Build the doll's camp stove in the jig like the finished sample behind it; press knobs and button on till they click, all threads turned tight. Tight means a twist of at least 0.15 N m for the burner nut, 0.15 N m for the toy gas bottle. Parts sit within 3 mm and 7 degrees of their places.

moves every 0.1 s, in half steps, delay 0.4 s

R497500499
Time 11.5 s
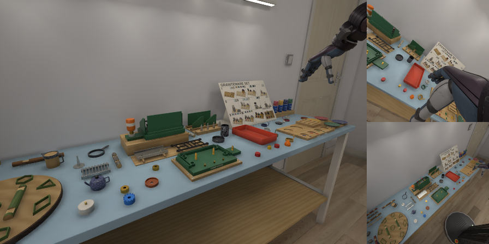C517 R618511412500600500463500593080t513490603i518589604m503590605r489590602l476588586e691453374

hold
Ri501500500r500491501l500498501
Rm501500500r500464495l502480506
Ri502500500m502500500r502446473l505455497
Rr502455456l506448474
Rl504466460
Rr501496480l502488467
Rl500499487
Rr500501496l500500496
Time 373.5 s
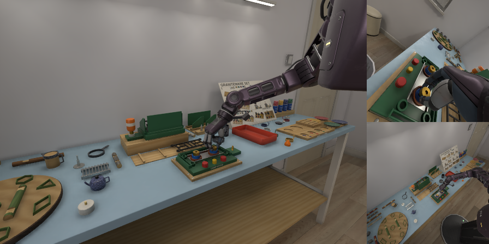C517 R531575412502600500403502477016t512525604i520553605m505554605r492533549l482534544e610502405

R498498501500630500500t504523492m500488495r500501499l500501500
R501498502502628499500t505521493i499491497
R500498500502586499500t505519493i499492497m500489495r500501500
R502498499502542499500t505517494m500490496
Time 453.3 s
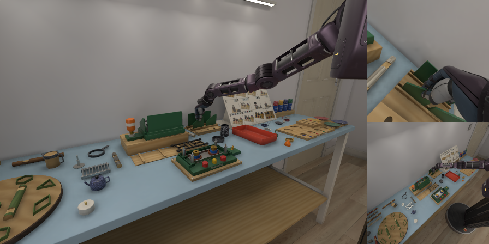C517 R524572502500600500450500587000t513535604i520545605m505545605r492534551l483533546e589509445

R488430436500474500500
R481446409501462502500
R476464390501454502500
R472478381501448502500
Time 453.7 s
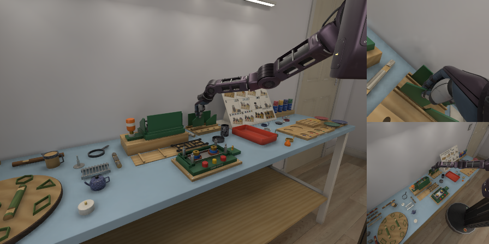C517 R523566501500600500449500586000t513535604i520545605m505545605r492534549l482533544e593509447

R471480379501446502500r499501499l500501499
R474484380501448502500
R473486378501448502500
R473490378499448503500
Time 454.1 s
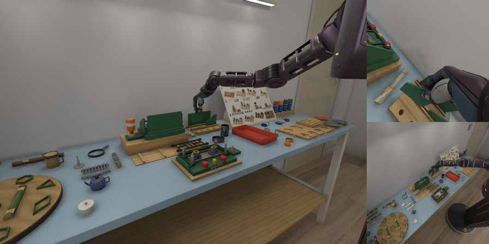C517 R520555487499600501432499574000t513535604i520545605m505545605r492534548l482534544e602509451

R471492379499448503500e489502495
R473498378498446501500
R471500379499446503500
R473502378499448503500
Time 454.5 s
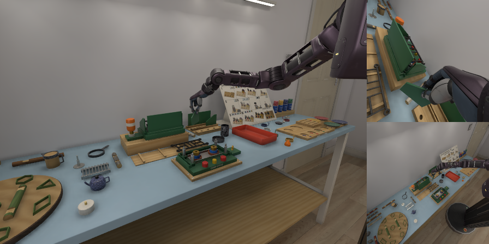C517 R515552465498600502412497547000t513535604i520545605m505545605r491535547l482535543e604511450

R473500378499448503500
R472500381499448503500
R473502383499448503500
R473504383499450503500
